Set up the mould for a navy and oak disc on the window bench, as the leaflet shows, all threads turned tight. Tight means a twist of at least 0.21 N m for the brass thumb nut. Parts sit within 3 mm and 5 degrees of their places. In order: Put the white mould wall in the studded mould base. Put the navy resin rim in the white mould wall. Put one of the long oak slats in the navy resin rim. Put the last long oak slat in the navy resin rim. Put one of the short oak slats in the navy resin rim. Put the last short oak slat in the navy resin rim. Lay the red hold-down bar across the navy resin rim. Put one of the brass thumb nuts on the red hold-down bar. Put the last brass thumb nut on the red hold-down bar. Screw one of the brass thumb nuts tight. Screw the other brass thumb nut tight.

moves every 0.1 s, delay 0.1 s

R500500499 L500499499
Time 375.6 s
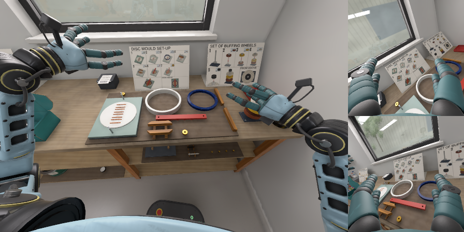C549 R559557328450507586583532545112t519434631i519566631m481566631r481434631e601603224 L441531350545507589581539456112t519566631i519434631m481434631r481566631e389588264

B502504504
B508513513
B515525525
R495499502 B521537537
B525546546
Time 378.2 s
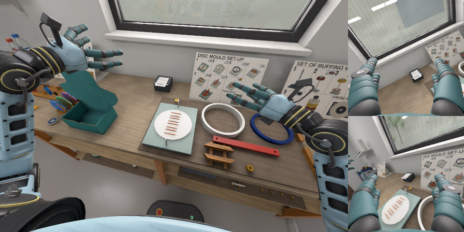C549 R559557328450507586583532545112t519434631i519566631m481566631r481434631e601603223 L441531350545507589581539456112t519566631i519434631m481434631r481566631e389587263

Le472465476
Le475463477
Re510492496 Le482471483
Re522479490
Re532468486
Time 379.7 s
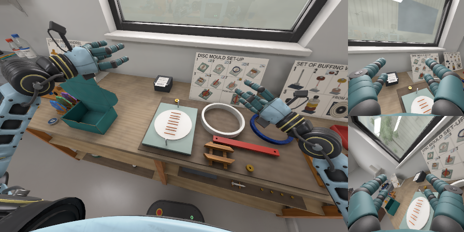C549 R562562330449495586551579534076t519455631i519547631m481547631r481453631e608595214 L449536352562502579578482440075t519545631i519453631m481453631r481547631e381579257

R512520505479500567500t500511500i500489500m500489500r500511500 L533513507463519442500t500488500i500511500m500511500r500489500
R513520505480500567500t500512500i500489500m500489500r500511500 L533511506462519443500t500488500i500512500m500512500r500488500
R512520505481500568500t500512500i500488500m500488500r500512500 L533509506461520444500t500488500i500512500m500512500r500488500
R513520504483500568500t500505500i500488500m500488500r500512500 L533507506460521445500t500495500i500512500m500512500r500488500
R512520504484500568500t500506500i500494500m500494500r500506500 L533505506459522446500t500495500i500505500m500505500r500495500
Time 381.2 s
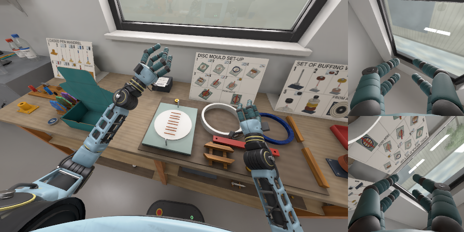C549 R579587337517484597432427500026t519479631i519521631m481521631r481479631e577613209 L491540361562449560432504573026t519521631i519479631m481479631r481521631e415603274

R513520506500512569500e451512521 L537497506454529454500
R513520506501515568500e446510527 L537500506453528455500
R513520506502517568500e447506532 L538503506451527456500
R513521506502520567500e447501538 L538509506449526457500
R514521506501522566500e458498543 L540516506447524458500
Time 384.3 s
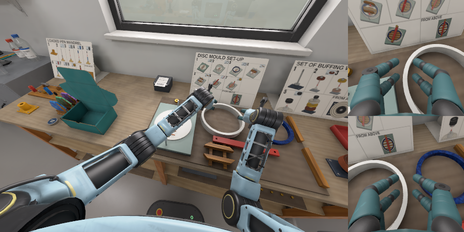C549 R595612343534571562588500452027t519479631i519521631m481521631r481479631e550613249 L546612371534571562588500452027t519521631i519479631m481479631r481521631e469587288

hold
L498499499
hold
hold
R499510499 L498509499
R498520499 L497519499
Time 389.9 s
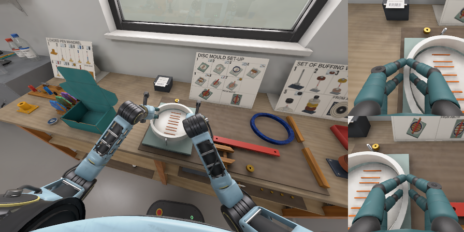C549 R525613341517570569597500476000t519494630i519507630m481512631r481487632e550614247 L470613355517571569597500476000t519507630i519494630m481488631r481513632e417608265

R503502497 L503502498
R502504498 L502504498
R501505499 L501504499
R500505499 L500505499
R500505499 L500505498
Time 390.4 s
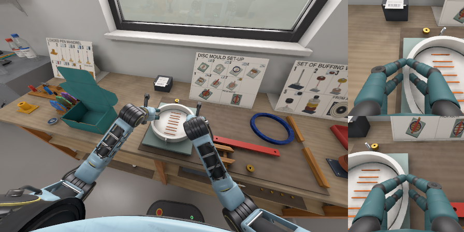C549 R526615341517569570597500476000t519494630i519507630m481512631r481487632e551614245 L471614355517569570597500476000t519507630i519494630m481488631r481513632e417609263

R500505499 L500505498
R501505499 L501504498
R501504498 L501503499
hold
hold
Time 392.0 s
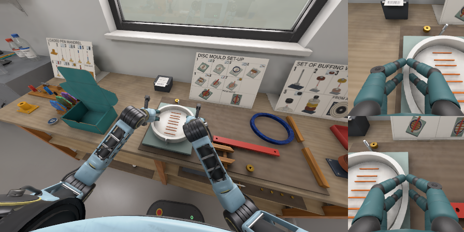C549 R526617341517568571597500476001t519491630i519508630m481512631r481486631e552615244 L471617355518569570597500476001t519509630i519492630m481487631r481513631e417609262

R509488499497500501500r500493500 L500482499m500492500r500507500
R520477499495499501500r500496500 L500463499t500504500m500495500
R540478500492498501500t500486500i500514500m500514500r500487500e512495514 L501442499m500498500r500502500
R558485500489497502500t500476500i500525500m500524500r500475499e521495515 L501430499
R570495501486497502500t500466500i500535500m500534500r500465499e527495514 L501422500
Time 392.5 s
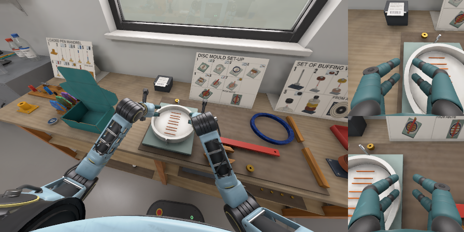C549 R534612341516573566597500477034t519474631i519524632m481525631r481475632e553614247 L471605355518569570597500476023t519520631i519481631m481480631r481520631e418608266

R575500501485497502500t500466500i500537500m500536500r500464500e528494515 L501420499
R576502500484497502500i500527499m500528499r500474499e529492516 L498419499
R576502500484497502500t500486499e530490518 L493421499500501500500
R575503500484497502500e532487519 L476430499501504500500e497463536
R575503500484497502500 L457443499502507500500e467463519
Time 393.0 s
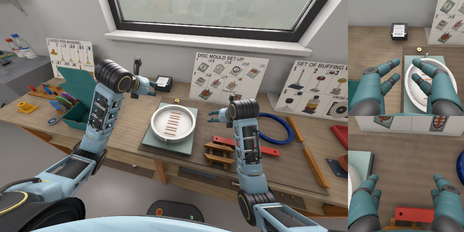C549 R564612341510586549598499483112t519435631i519564632m481565631r481436631e564612252 L469573355518569570597500475023t519520631i519480631m481480631r481520631e424598285

R575503500485497502500 L438460499502509500500e436467496
R575502500485497502500i500501500 L426474498503510499500e421470476
R575503500485497502500 L421482498503511499500e430479466
R575503500485497502500 L422486497503512498500
R576503500485498502500 L432488498503511499500
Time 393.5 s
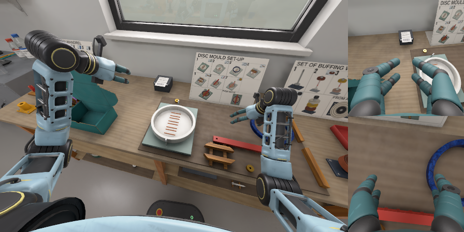C549 R595615341505596529599499488112t519434631i519566631m481566631r481435631e579604260 L444559355528566569593500463024t519520631i519480631m481480631r481520631e403585284

R576504501485498501500 L446491499502508499500
R576504501485497501500 L466494499502505500500
R573504501485497501500 L483497499
R564503500487498501500 L494499499
R551502498490498500500
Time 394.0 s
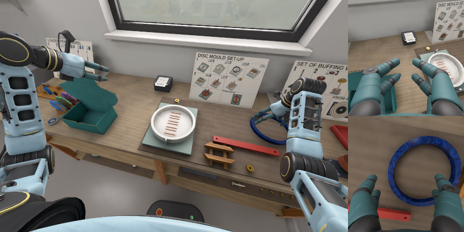C549 R625617342500600507600500493112t519434631i519566631m481566631r481434631e593587270 L426556354536564568589500454024t519520631i519480631m481480631r481520631e394584276

R532501498494499499500
R516500498
hold
hold
hold
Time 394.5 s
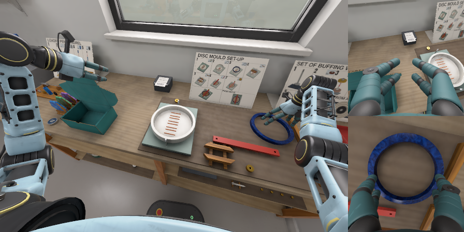C549 R636617341500600500600500494112t519434631i519566631m481566631r481434631e597572276 L426556354535564568589500454024t519520631i519480631m481480631r481520631e394584276

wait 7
L500500499
hold
hold
Rt500499499i500502499m500502499r500498499
Rt500491496i500509496m500509496r500490496
Rt500481489i500519489m500519489r500480489
Rt500475484i500525484m500525484r500475484
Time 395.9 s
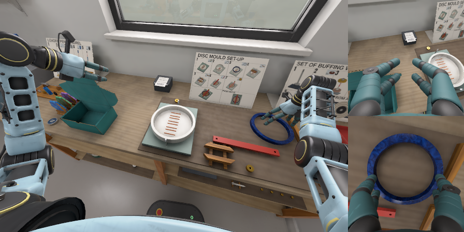C549 R636617341500600500600500494112t519432630i519568631m481568630r481432630e597572276 L426556354535564568589500454024t519520631i519480631m481480631r481520631e394584276

Rt500480486i500521485m500522485r500479485
Ri500514489
Rt500496496
Rm500502498
Ri500501499
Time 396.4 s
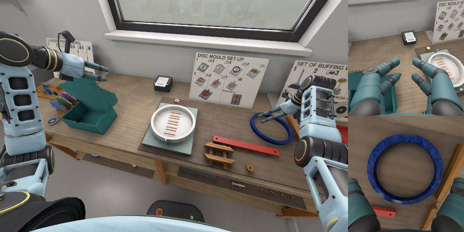C549 R636617341500600500600500494112t519406614i519594614m481594613r481407614e597572276 L426556354535564568589500454024t519520631i519480631m481480631r481520631e394584276

Rt500513508i500487508m500487508r500513508
Rt500513509r500513509
Rt500513508i500488507m500488507r500513508
Rt500511507i500489507m500488507r500512508
Rt500502500i500497502m500496502r500504502
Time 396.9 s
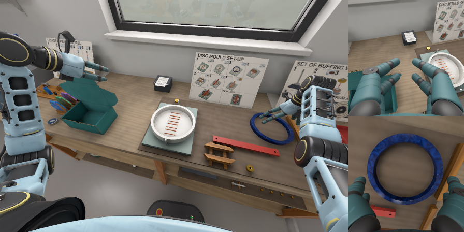C549 R636617341500600500600500494112t519419622i519583621m481583620r481417621e597572276 L426556354535564568589500454024t519520631i519480631m481480631r481520631e394584276

Rt500511505i500482509m500482509r500518508
Rt500502502i500495503m500496503r500504502
Rt500502502
Rt500502501i500493503m500494503r500506503
Rt500499499i500502499m500501499r500497499
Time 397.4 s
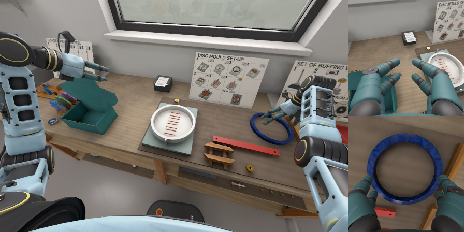C549 R636617341500600500600500494112t519427627i519572627m481572627r481429627e597572276 L426556354535564568589500454024t519520631i519480631m481480631r481520631e394584276

R499507498
R499520498t500498499m500504498
R498530498t500499500
R499533498
R499529498
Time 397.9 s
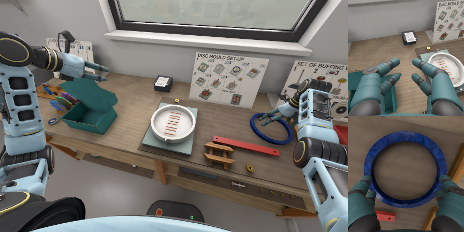C549 R636622341500600500600500494112t519426626i519573627m481573626r481426627e597574275 L426556355535564568589500454024t519520631i519480631m481480631r481520631e394584276

R500523498
R500516499
hold
Rt500487492i500514492m500513492r500487492
R499500499500498500500t500480486i500521486m500520486r500480486
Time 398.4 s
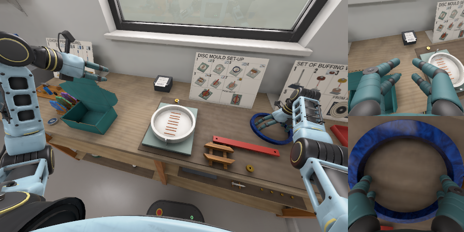C549 R636632341500600500600500494112t519426626i519574626m481574626r481426626e596574276 L426556354535564568589500454024t519520631i519480631m481480631r481520631e394584276

R499499498500496500500m500519487r500481487
R499499498500494500500t500481486i500521485m500521485r500482487
R499499498500493501500t500478482i500524481m500524481r500479483
R499500499500493501500t500476479i500527477m500528477r500477480
R499490499500494501500t501474475i500530472m500531472r500475476
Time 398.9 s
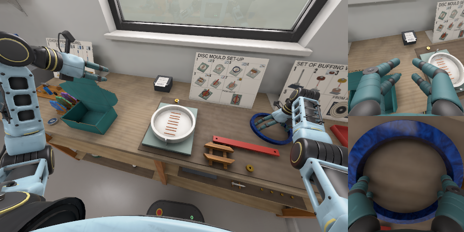C549 R636632341501600500600499499112t518422625i519576627m481575627r481421625e596575276 L426556355535564568589500454024t519520631i519480631m481480631r481520631e394584276

R498473499t501472472i500533468m500534467r500473473
R490456499t502471469i500536463m500537462r500472470
R474446498t502470466i500539458m500540457r500470468
R454452498500501501500t502468463i500541453m500542452r500469464 L499499497
R436469499500502501500t503468463i500543448m500543449r500467461
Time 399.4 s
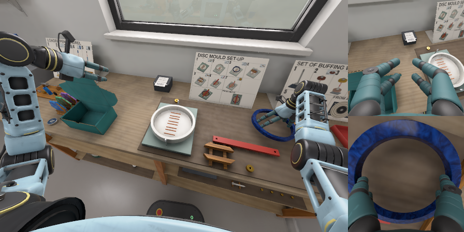C549 R633621342500600500600500504112t517419624i519574628m481573628r481419624e595576274 L426556354535564568589500454024t519520631i519480631m481480631r481520631e394584275

R425484501500502501500i500545443m500545445r500466458e488524493
R419494501500502501500t503468463m500545443r500465455e499517489
R417498500499502501500t503467462r500464452e506508490
R416501498t504467460r500463451e502503496
R416501498r500463450e495501503
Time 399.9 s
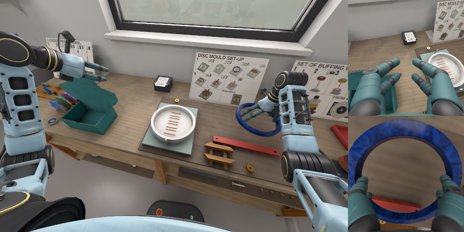C549 R604613343502600501600498501112t517420624i519574627m481574627r481419623e593585271 L426556354535564568589500454024t519520631i519480631m481480631r481520631e394584276

R416500499499501502500r500463449e488500509
R417499500499502502500e481500513
R417499501t505467460e475499516
R417499501500502502500r500464449e473496518
R417498501e475488521
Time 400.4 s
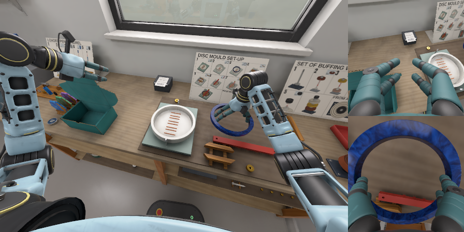C549 R571613343501600500600499499112t517419623i519573627m481573627r481418622e588586274 L426556354535564568589500454024t519520631i519480631m481480631r481520631e394584276

R417498501500502501500t506467460e477480523
R418498500500502501500e476474525
R418499500e469474525
R419498500500502502500e458480522
R419498501501502502500t507467460e448484519
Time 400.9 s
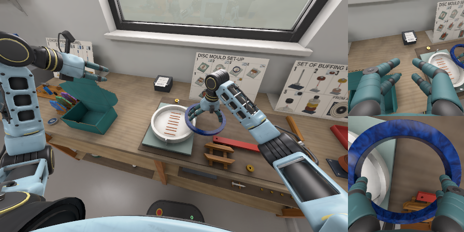C549 R537613344501600500600499496112t517419623i519574627m481573627r481419622e578579283 L426556354535564568589500454024t519520631i519480631m481480631r481520631e394584276

R419498501501502501500
R425500500
R436501500501501501500
R455502499501501501500t508468460
R475501499
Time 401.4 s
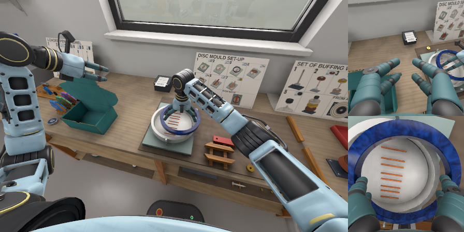C549 R506614345501600499600499494112t517419623i519574627m481573627r481419622e556573289 L426556354535564568589500454024t519520631i519480631m481480631r481520631e395584276

hold
hold
hold
Rt509468459
hold
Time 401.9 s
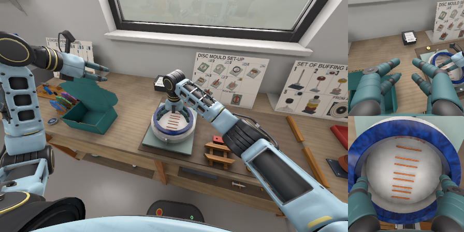C549 R499615345500600500600500493112t517419624i519573627m481573627r481418622e550571289 L426556354535564568589500454024t519520631i519480631m481480631r481520631e394584276

hold
Rt510468459
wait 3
Rt511468459
hold
hold
R501501499501500499500
R501502499501500498500t512468459
R501504499
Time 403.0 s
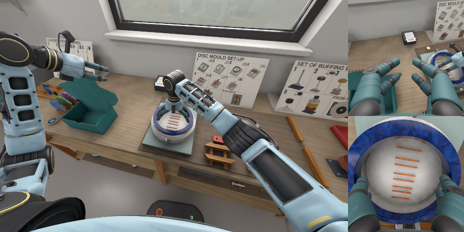C549 R499615345501600501600500493112t517419624i519573627m481573627r481418622e550571289 L426556354535564568589500454024t519520631i519480631m481480631r481520631e395584276

R500504498
R500505498
R501505498t513468459
R501506498
R501506498
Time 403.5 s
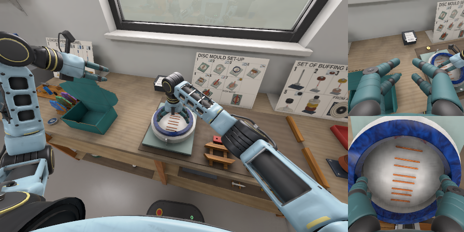C549 R499617345502600501600498493112t517419623i519573627m481573627r481418622e549572288 L426556354535564568589500454024t519520631i519480631m481480631r481520631e395584276

R501506499
R501505499
R501505499
R501505498
R501505498
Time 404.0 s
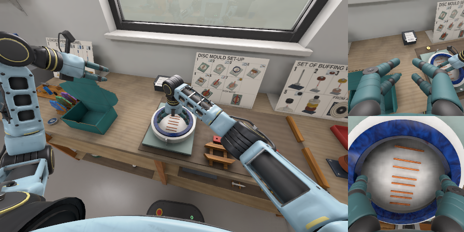C549 R499620346502600501600498493112t521419623i519573627m481572627r481418622e549573288 L426556354535564568589500454024t519520631i519480631m481480631r481520631e395584276

R501505498
R501505499
R501505499t508468460
R501505499
R501504498
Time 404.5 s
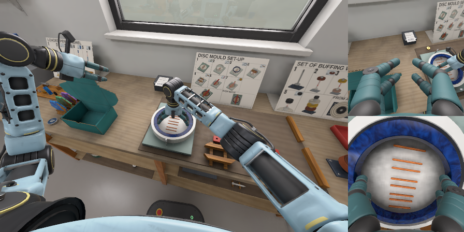C549 R499623346502600501600498493112t521419623i519573627m481572627r481418622e549574288 L426556354535564568589500454024t519520631i519480631m481480631r481520631e395584276

R501503498t507468460
hold
Rt506467460
hold
hold
Rt505467459
Rt505467460
Rt504467460
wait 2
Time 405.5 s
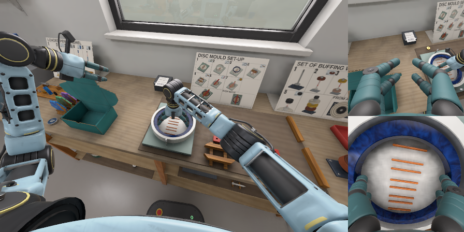C549 R499624345502600501600498493112t521419624i519573627m481572627r481418622e549575287 L426556354535564568589500454024t519520631i519480631m481480631r481520631e395584276

Rt503467460
hold
Rt502467460
hold
hold
Rt501467460
hold
Rt500467460
hold
hold
Rt499467460
hold
Rt498467460
hold
hold
Rt499467460
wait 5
R501498499
Rt501467460
R501500499
R500501499
hold
R500500498500500499500t501482484i500518488m500519488r500483484
Rt501501500i500503499m500504499r500502501
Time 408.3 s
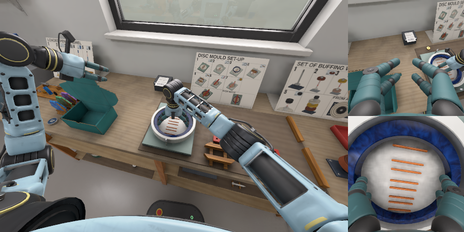C549 R499625346502600501600498493112t518419623i519573627m481573627r481418622e548575287 L426556354535564568589500454024t519520631i519480631m481480631r481520631e395584276

R500500499500500500500t501504501i500499501m500499501r500505503
R499500499t501503500i500498501m500499500r500503499
Rt500505503m500497501r500504502
Rt500507504r500509504
R500499499t500506504r500506504
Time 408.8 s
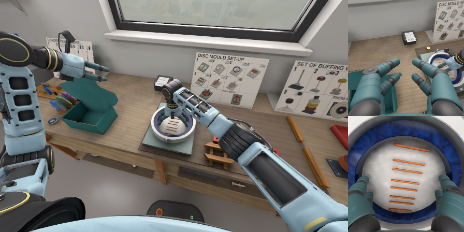C549 R498625346502600500600498493112t519422624i519572628m481571628r481422624e548574287 L426556354535564568589500454024t519520631i519480631m481480631r481520631e395584276

R500498499t500506503r500506503
R501495499t500505503i500494503m500492503r500506503
R504482499t500516505i500477507m500476507r500522507
R510468498501500500500t500526507i500459507m500458507r500539508
R527461498504501499500t500534506i500450503m500450501r500549505e530494505
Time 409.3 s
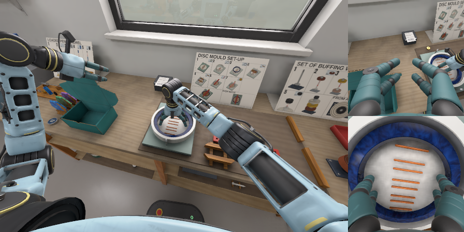C549 R498623346502600500600498493112t518432630i519565631m481564631r481432629e548574288 L426556354535564568589500454024t519520631i519480631m481480631r481520631e395584276

R544463497506501499500t500501499i500505497m500507496r500499498
R541476497505501499500t500501497i500509495m500512495r500496496
R526488497t500496496i500507495m500508496r500496496
Rt500505498i500502497m500501497r500501497
Rt500509499i500493498m500493498r500508498
